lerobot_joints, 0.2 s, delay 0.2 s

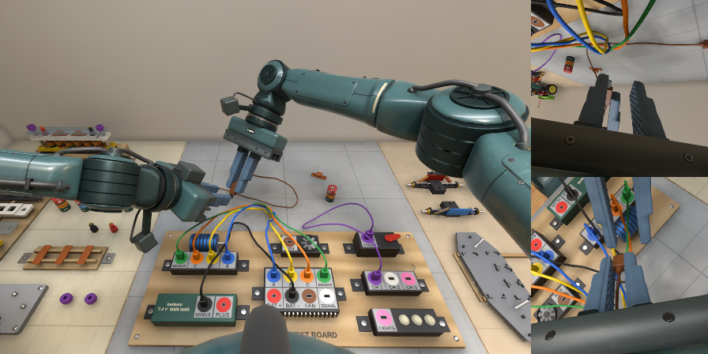R joints 90 3 -100 49 136 -88 80, 476 57 937, -51 39 -77, 61 79 -1, 12. L joints 106 50 -123 129 40 -36 63, 454 91 930, 55 -48 -69, 68 73 4, 25. Torso joints 364. Base. Head 0 43. Camera 111 0 1297, 73 0 -68, 0 -100 0
{"right_j1.pos": 89.8, "right_j2.pos": 2.6, "right_j3.pos": -100.2, "right_j4.pos": 48.8, "right_j5.pos": 136.3, "right_j6.pos": -88.5, "right_j7.pos": 80.3, "right_grip.pos": 11, "left_j1.pos": 106.5, "left_j2.pos": 49.7, "left_j3.pos": -123.1, "left_j4.pos": 128.5, "left_j5.pos": 40.2, "left_j6.pos": -36.1, "left_j7.pos": 62.7, "left_grip.pos": 23, "t1.pos": 363.8, "forward.pos": 0.0, "left.pos": 0.0, "turn_left.pos": 0.0, "pan.pos": 0.0, "tilt.pos": 43.1}

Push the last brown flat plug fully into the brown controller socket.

{"right_j1.pos": 90.6, "right_j2.pos": 2.6, "right_j3.pos": -100.5, "right_j4.pos": 47.9, "right_j5.pos": 135.5, "right_j6.pos": -89.5, "right_j7.pos": 78.7, "right_grip.pos": 0, "left_j1.pos": 112.6, "left_j2.pos": 45.1, "left_j3.pos": -126.4, "left_j4.pos": 114.9, "left_j5.pos": 79.6, "left_j6.pos": -31.9, "left_j7.pos": 16.5, "left_grip.pos": 19, "t1.pos": 364.1, "forward.pos": 0.0, "left.pos": 0.0, "turn_left.pos": 0.0, "pan.pos": 0.0, "tilt.pos": 43.1}
